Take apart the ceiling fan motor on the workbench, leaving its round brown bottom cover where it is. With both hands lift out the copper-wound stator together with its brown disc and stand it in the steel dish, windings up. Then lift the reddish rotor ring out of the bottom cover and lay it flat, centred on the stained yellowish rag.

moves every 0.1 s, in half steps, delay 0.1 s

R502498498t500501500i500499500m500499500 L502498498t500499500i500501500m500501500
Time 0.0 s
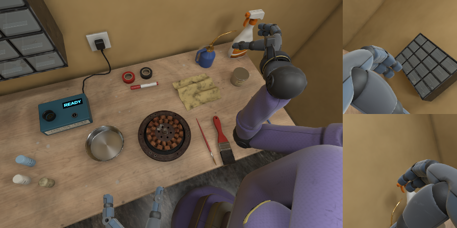C564 R563593358450546573580493560083t517489604i526592607m507592607e577649306 L490605255482503598598505518083t517511604i526408607m507408607e529658163

R492506497504498503500t500511501i500488500m500488500 L502500500500502498500t500489501i500512500m500512500
R479522493507496505500 L499502504499504494500
R465538490513494508500t500515501i500489500m500489500 L497504506497506491500t500485501i500511500m500511500
R453550489518492513500t500513500i500489500m500489500 L497506508496506489500t500487500i500511500m500511500
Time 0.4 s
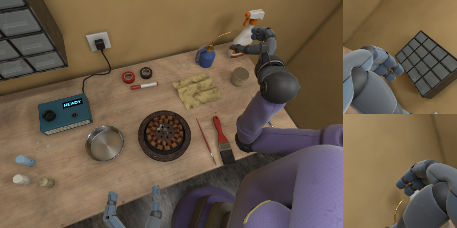C564 R560597357447542574579493561067t517499605i526581607m507581607e579652304 L490605256484504599599502516067t517501605i526419607m507419607e528658163

R444562485520486517500t500513500i500488500m500488500e591548472 L496508510494508485500t500487500i500512500m500512500
R438568484519480519500t500512500i500488500m500488500e612536509 L496510514495512483500t500488500i500512500m500512500
R441568487517476521500t500511500i500488500m500488500e612520532 L496512515493512481500t500489500i500512500m500512500
R451560488511472522500t500509500i500488500m500488500e594510521 L494512515493512479500t500490500i500512500m500512500
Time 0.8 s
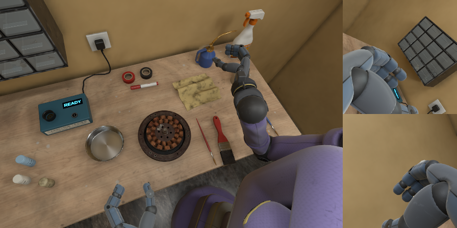C564 R547610354435524572572493569038t517514606i526567607m507567607e598662298 L489608258492510599599491509037t517486606i526433607m507433607e525656164

R459550488505468519500t500502499i500496499m500498499e574506506 L493514517493514479500t500498499i500504499m500502499
R464542486503464517500t501515496i500489496m500494498 L494514515493514479500t501486496i500511496m500506498
R469536489500464514500t500502500i500498500m500498500 L494514515493512479500t500499499i500503499m500502499
R475530492498464512500t500501501 L493514517493514479500t501487497i500511497m500506499
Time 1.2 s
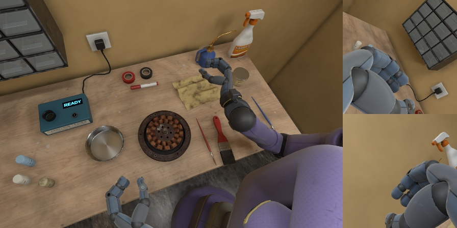C564 R537621351416511554554499584016t517525604i526557605m507557605e616664301 L487612262504515599597475500016t517475604i526443605m507443605e520653166

R477528494495464507500t500506499i500494499m500498500 L493514517491514478500t500505502i500498501m500497501
R479526495493464503500t500499500i500499500m500500501e547484534 L491514517491514478500t500493499i500506499m500502500
R483520493490464500500i500501500m500501500e545478546 L493514517493512479500t499506502i500497502m500497502
R485518494486464498500e539472551 L493516517494512477500i500498501m500498501
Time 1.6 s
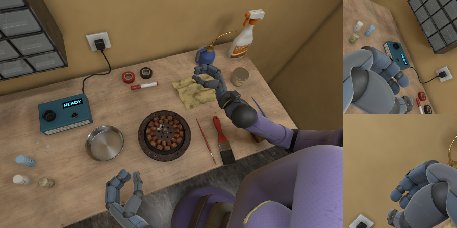C564 R531627349405508529530505595013t517527604i526556606m507556606e627662305 L485615267517519597591459492010t517472604i526446605m507446605e516649168

R486514496485466494500t500497501e532468554 L495516517494510477500
R486512496483468489500e527462559 L499516518492506476500
R488510496480472487500e520456564 L503518517492500476500e489486519
R490508496478474484500 L507518517492496474500e484484510
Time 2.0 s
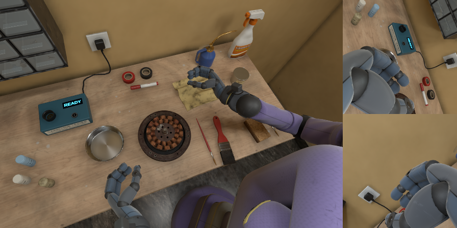C564 R527631348401515503506516599019t517523605i526558606m507558606e635655317 L485620271526521594581443490019t516477606i526443606m507443606e514647172

R490506496476476482500 L510516516494492477500e483482507
R492504497477480478500 L510514514493488479500e483482507
R494502499475482478500 L512516512493486479500e485482508
R494500497473484478500 L514514512493486479500e486482510
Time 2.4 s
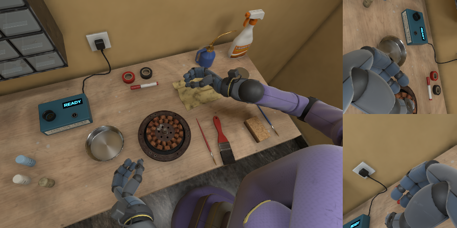C564 R525633347405527483493533594020t517522606i526558606m507558606e637644330 L487624275523521595570429499019t516477606i526443606m507443606e510643174

R494500497473486476500 L514514512493486479500e491488517
R494500497473488476500 L514514512493486479500
R494498499473492476500 L512516514491486478500
R496498497474496474500 L514514514491486478500
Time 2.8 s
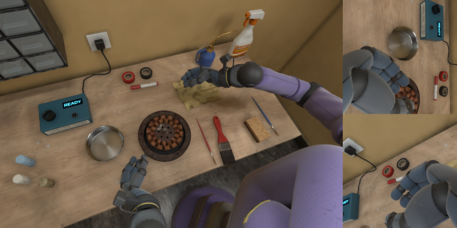C564 R523634346413538468492553584020t517522606i526558606m507558606e633635340 L489628278516523596557419510019t516477606i526443606m507443606e509641177

R496498497474496474500 L514512512493486479500
R496498497472496473500 L513512510495488481500
R496496499474498474500 L511512510495488483500
R496498499473498476500e459474518 L511510510495490483500
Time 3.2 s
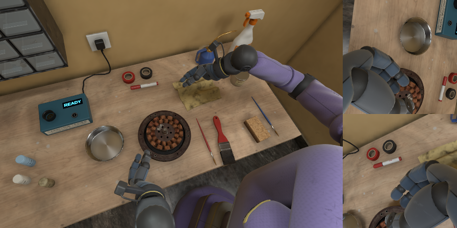C564 R522634346423547456502570571020t517522606i526558606m507558606e625630344 L491631282510526596543412519019t516477606i526443606m507443606e511642183

R496498497475498478500 L511508508494490485500
R498496498479498478500 L509506506496492487500
R498496498482498483500 L507506505498494490500
R496498497486498486500 L506506503497494491500
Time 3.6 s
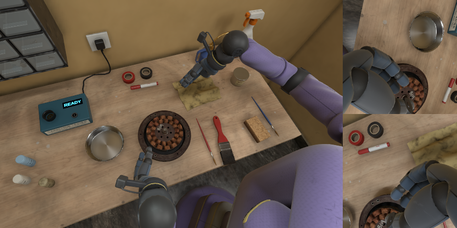C564 R522635346433551447514580558020t517522606i526558606m507558606e616626347 L493633284507528596532408525019t516477606i526443606m507443606e513642188

R499498496490498488500 L506504503497494493500
R500496498491500491500 L506502503497496493500
R500496498495500495500
R501498496
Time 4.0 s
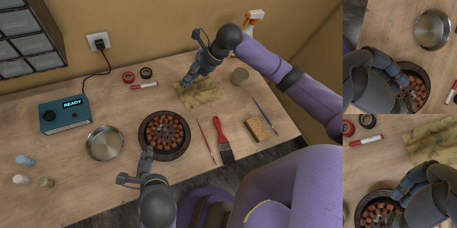C564 R521635346437552442520583552020t517522606i526558606m507558606e611625347 L494635285505530595526408528019t516477606i526443606m507443606e515642190

R501498496500500500500 L501498496
hold
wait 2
R503496496
R503494494 L503496494
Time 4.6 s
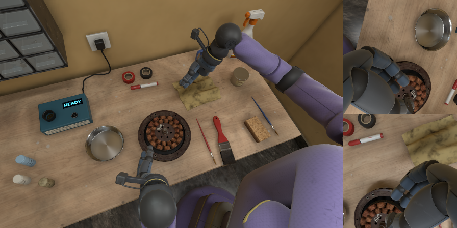C564 R521635346437552442520583552020t517522606i526558606m507558606e611625347 L494635285505530595526408528019t516477606i526443606m507443606e515642190

L503494494
hold
hold
hold
R501502496 L501502496
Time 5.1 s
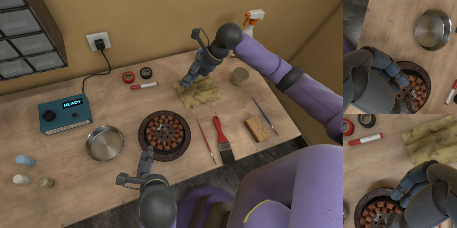C564 R521634346437552442520583552020t517522606i526558606m507558606e611625347 L494634285505530595526408528019t516477606i526443606m507443606e515642190

R501514496e498516502 L501516496e496514499
R501530496e496536501 L501532496e494534501
R500544498e494550501 L500544498e496546501
R500552498e496552499 L500550498e498550500
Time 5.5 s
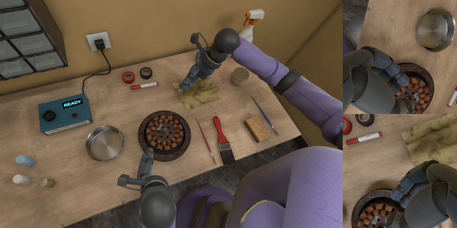C564 R521640346437552442520583552020t517522606i526558606m507558606e611629348 L494640285505530595526408528019t516477606i526443606m507443606e514645190

R503548496e498550500 L502548498e498548500
R503538496500500500500e496544501 L503540496e496544501
R501536496e493542503 L501536496e495542503
R500538498e493542503 L499538496e495544503
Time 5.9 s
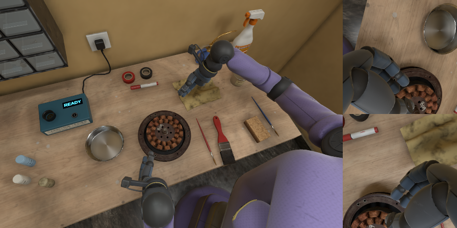C564 R521651346437552442520583552020t517522606i526558606m507558606e611639348 L494651285505530595526408528019t516477606i526443606m507443606e514656190

R502536498e495544503 L500536498e493544505
R503534496e495544503 L502534498e493544505
R503526496e493540505 L503528496e491540507
R503512496e493526505 Le491526507
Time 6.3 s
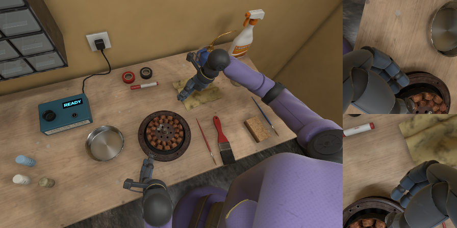C564 R521659346437552442521583552020t517522606i526558606m507558606e610649348 L494659285505530595526408528019t516477606i526443606m507443606e513666191

hold
hold
hold
hold
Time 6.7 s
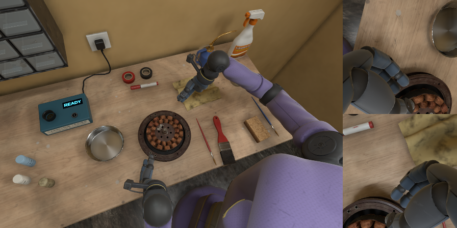C564 R521660346437551442520583552020t517522606i526558606m507558606e610652349 L494660285505530595526407528019t516477606i526443606m507443606e511669192

R499502496 L500504498
R497514491 L502514500
R498528488 L504528503
R497540483500500502500 L503540505
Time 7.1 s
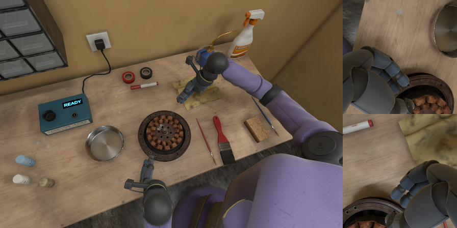C564 R521662345437552442520583552020t517522606i526558606m507558606e610653349 L494662285505530595526408528019t516477606i526443606m507443606e512670191

R495548481 L503546505
R493546479 L505544509
R491538478 L506536513
R490530476 L508526515
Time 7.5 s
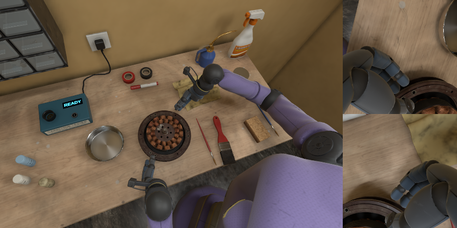C564 R519672341437551441520584551020t517522606i526558606m507558606e612657346 L495672287505530595526408528019t516477606i526443606m507443606e515673190

R492522476 L510518516e503498507
R495512481 L510512514
R496508487 L505508507
R497504491 L504504503
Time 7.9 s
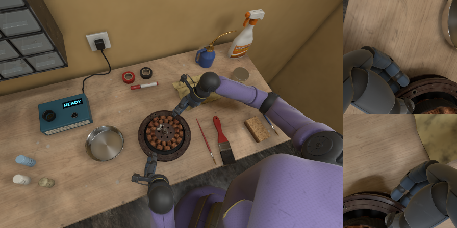C564 R518677338437551442520584551019t517522606i526557606m507557606e611660344 L496676291505530595526408528018t516477606i526443606m507443606e517674191

Rm500501501
Ri500501501 Li500498501m500498501
Ri500502501 Li500497501m500497501
Rt500505500m500502501 Lt500494500
R499498492 L504498503t500495500i500498501m500498501
R498496488t500505500 L505494505t500495500
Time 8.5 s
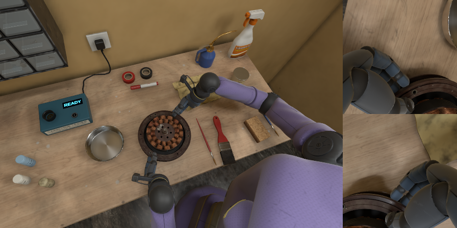C564 R518677337437551442520583552016t517525606i526556606m507556606e611660344 L496676291505530595526408528015t516475606i526444606m507444606e517674191

R496492485t500505500 L507490507t500495500
R494486485t500504500 L509486509e489488508
R496482485t500504500 L509480509t500495500
R496478487t500504500i500499500m500499500 L507474509t500496500i500500501m500500501
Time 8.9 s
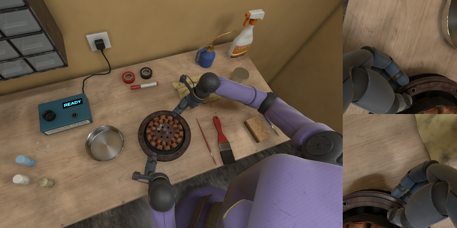C564 R517676337437552442521583552016t517530606i526562607m507562607e610660344 L496675292504531595526408529013t517469606i526441607m507441607e516673192

R498468490t500504500i500498499m500498499 L507464509504502501500t500495500i500501500m500501500
R498458490t500504500i500497499m500497499 L507454507t500499499i500504499e482478511
R498448490t500501499i500493498m500494498 L507444505t501495498i500510497m500508498e478472513
R498442490t500504498i500488497m500490498 L508440503i500512497e481472517
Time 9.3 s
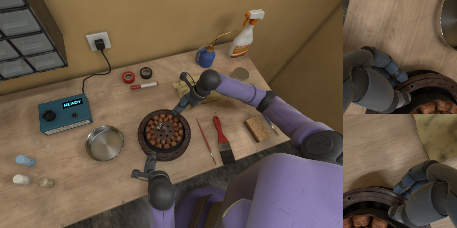C564 R517671336437552442521583551020t517534606i526570608m507570608e609659345 L496670292504532595526408530016t517465605i526433608m507433608e514670193

R500442490t501509496i500484496m500488497 L508440503t500498499e479470517
R500444490t501511495i500482495m500487497 L507440505e477470517
R497450491i500483496e482480509 L507446505e481472515
R497458491t500504498e488478510 L507454505e484474512
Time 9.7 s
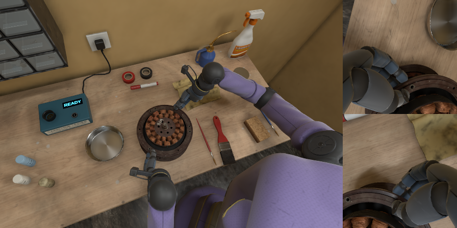C564 R517662336437552442521583552007t518543601i526566607m507566607e606656346 L496661292504532595526408530012t517462604i526435608m507435608e509665195

R500470490t500501500e491486507 L510468504e489482508
Re494496501
L507486505
hold
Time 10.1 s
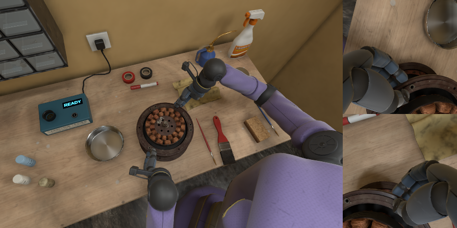C564 R517658336437552442521583552004t518545601i526565607m507565607e605653348 L496658292504532595526408530012t517462604i526435608m507435608e507662195

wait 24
Rt500501499
hold
hold
hold
hold
Rt500501500
hold
hold
R486488488 L495482503
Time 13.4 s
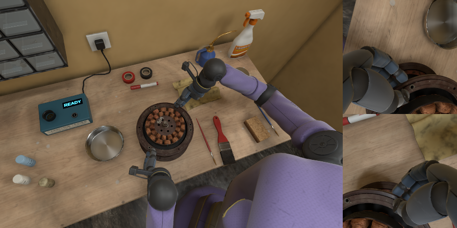C564 R517659336437552442521583552004t518545601i526565607m507565607e605653348 L496658292504532595526408530012t517462604i526435608m507435608e507662195

R472488485 L482480501
R458486483 L468482499
R450488482 L460482498
R440488482 L448482496
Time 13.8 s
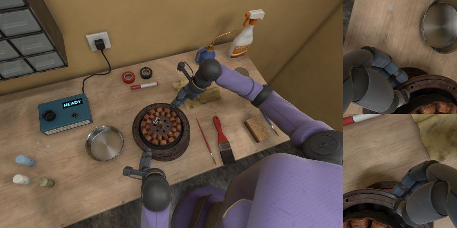C564 R512659336437552442521583551004t518545601i526565607m507565607e600653347 L491658291504532595526408530012t517462604i526435608m507435608e505661194

R430488481 L438482496
R418488479 L428484495
R412490478 L422486494
R410488478 L420486492
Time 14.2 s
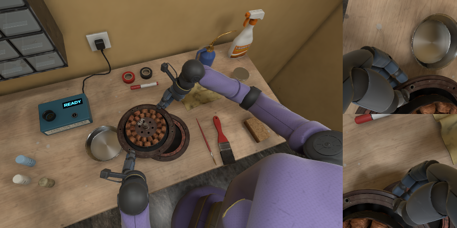C564 R498659334437552442521583551004t518545601i526565607m507565607e587652344 L477658290504532595526408530012t517462604i526435608m507435608e502658193

R410488478 L418486491
R410488478 L418484493e477460506
R410488478i500488497 L420486494e478456509
R414486478 L424486494
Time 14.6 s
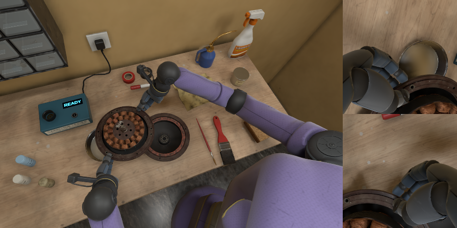C564 R479660331438552442521583551004t518545601i526564607m507564607e570648337 L458659287505532595525408530012t517462604i526435608m507435608e498652192

R422486480 L430486495
R434496482501500504500 L442494497
R446508483 L456506497
R468520487 L476518500
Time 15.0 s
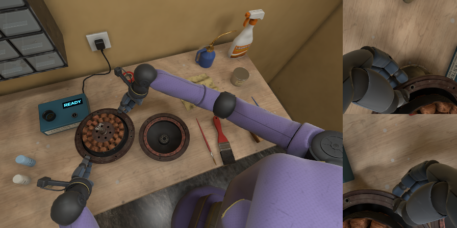C564 R462662329438552442521583551004t518545601i526564607m507564607e557640328 L441660285505532595525408530011t517462604i526436608m507435608e495644194

R484524487 L491522503
R495522491 L503520505
R499516492 L507514505
R499508492t500502499 L509506506
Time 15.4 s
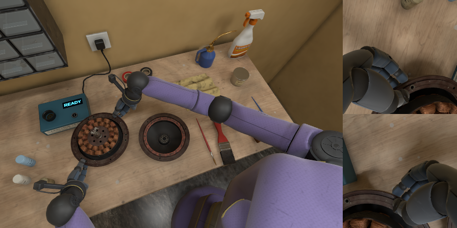C564 R458670328437552442521583551004t518545601i526564607m507564607e554640325 L437668284505532595525408530011t517462604i526436608m507436608e495644196

R499502492m500493499 L507500505
R499500492 L506498503
R503502494 L504502501
R503504496 L503508496i500507498
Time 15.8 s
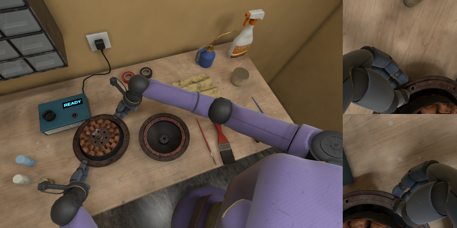C564 R458674328437552442521583552004t518544601i526563607m507563607e555642324 L437672284505531595526408529008t517462604i526438607m507438607e496645196

R500506498t500504498i500491497m500495499 L501508496
Rm500497499 L501506496t500498499i500503499
Ri500494498 Lt501495499m500501500
R501504494m500499500 L502502498500500500500t501494498i500504499
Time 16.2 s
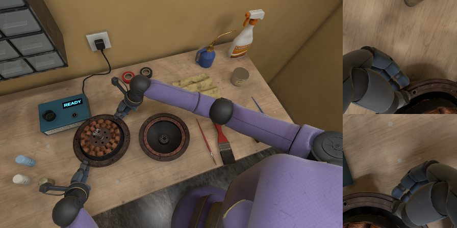C564 R458674329437551442520583552003t518541602i526560606m507560606e555642324 L437674284505530595526408528006t517465605i526443606m507443606e496646196

L502500498t501493498m500501500
R501504496t500505498i500496499 L503500496t500494498
R504506503t500502500i500499500 L500502490t500498500i500501500
R509504509t500499500i500501500m500501500 L495502481t500501500i500498500m500498500
R515498521t500497500i500504500m500504500 L489494470t500503499i500495500m500495500
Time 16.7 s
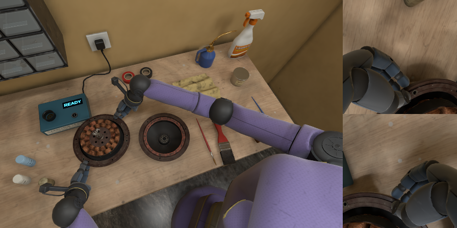C564 R458675329437551442519583552004t518540603i526560606m507560606e555642324 L437674283505530595526408528005t517466605i526445606m507445606e496646195

R518486529t500497499i500506500m500506500 L486482463t500503499i500493500m500493500
R516460527t499476502i500513500m500513500 L491454470t500521501i500484501m500484501
R516438515502498502500t499475502i500508500m500508500 L497434477499502504500t500521501i500489501m500489501
R524432504510494504500t499480502i500503500m500503500e514482525 L503428478496506512500i500494500m500494500e483478481
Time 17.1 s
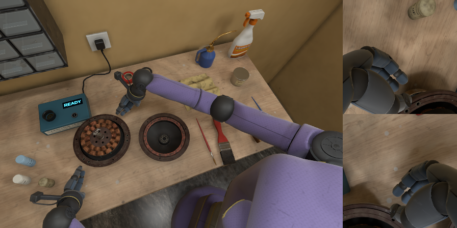C564 R460672335437551442520583551019t517532604i526567606m507567606e556641327 L434670277505530595526408528021t517473605i526436606m507436606e494647191

R533442493517490505500t500490500 L507436479493510519500e483482477
R541462482523486508500t500495500 L511452480490514527500t500503500
R544484477527484510500t500497500 L515470482489516529500t500502500
R545494473529482511500 L517478482489518531500
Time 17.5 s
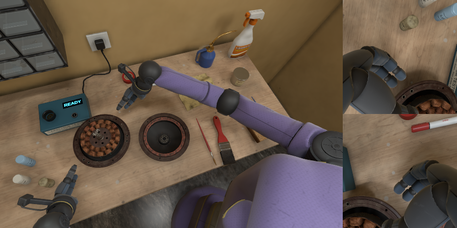C564 R467660334438555444513577562042t517512605i526570606m507570606e563642333 L435658273507536593540414530043t517488606i526430606m507430606e491644185

R545496473531482509500 L515480482489518531500
R545496473529482509500 L515480482489518531500
R545496473529482511500 L515480482489518531500
R545496473529482511500 L517480482489516531500
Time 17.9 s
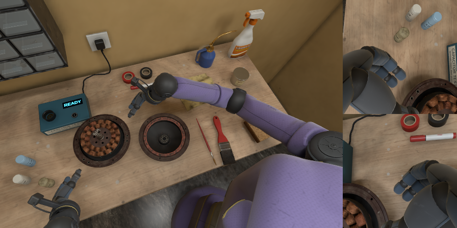C564 R476660329441563449498562579044t517511605i526570606m507570606e573648338 L438654269509546588562428530044t517489606i526430606m507430606e490645180

R545496473529482511500 L517480482487516530500
R543496472529482509500 L517480482487518530500
R545496473529482509500e538500518 L515478482489518531500
R545496473529482511500 L515480482489516531500
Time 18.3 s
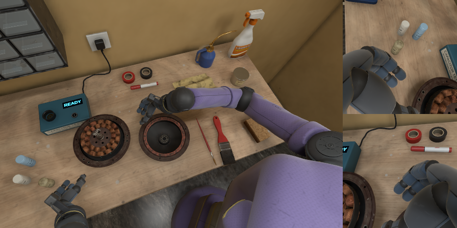C564 R486660323442568456482542589044t517511605i526570606m507570606e582651342 L441650266509556582581448527044t517489606i526430606m507430606e489645174

R544494475529482511500 L517480484489516531500
R542496474527484508500 L517480484489518529500
R541496474527484508500 L515478482489518529500
R536498475525486508500 L517480482489518531500e494488471
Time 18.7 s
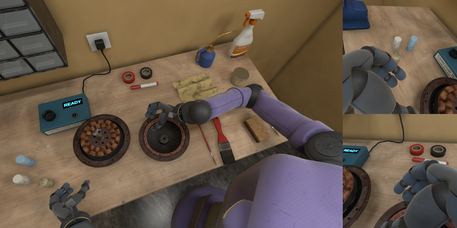C564 R495659318441573464468521593044t517511605i526570606m507570606e591651346 L444647262505565576593470520044t517489606i526430606m507430606e489644168

R534502479521488507500 L517480482489516531500
R529514482517488507500 L515480484489516529500
R525526486515490506500 L515482484489516529500
R516534490512494504500 L514484486490514527500
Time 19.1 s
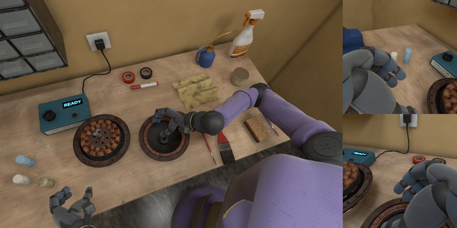C564 R503660314440574470458503591044t517511605i526570606m507570606e598651348 L447643259499571570599493509044t517489606i526430606m507430606e488642162

R509536495 L514484486492512523500
R504532499e510506498 L512486488493512519500
R502524498 L512488490493510517500
R500512498 L509488491496508515500
